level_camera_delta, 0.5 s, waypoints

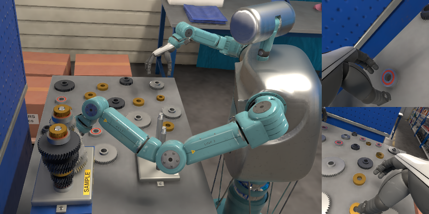R 63 746 1362, 1 91 -42, -100 0 -4, 75, tips 15 2 125, 21 92 126, 4 92 125. L -243 817 849, 3 100 -8, 99 -2 17, 58, tips 15 -10 124, 21 -83 126, 4 -84 125. Base. Camera 879, 5 57 82, 100 -10 0

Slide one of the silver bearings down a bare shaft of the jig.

R500500500500500500501t500500500i500500500m500500500 L483536502509505504501t500501500i500500500m500500500 B500500500
